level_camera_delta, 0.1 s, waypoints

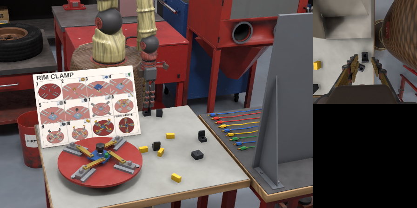R -1 964 1847, -1 100 0, -34 -1 94, 44. Base. Camera 1041, 2 47 88, 100 -4 0

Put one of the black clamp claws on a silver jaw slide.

R500520500 B500500500
